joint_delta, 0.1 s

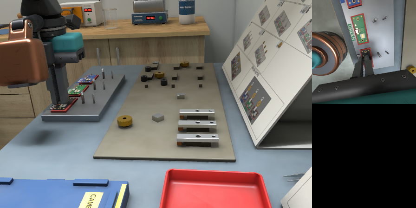R joints 7 1 108 0 71 96, 649 -66 31, 0 0 -100, 97 -22 0, 7. Camera 769 -625 230, 11 92 -38, 99 -14 -5

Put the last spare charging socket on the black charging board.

R499500501498498504498
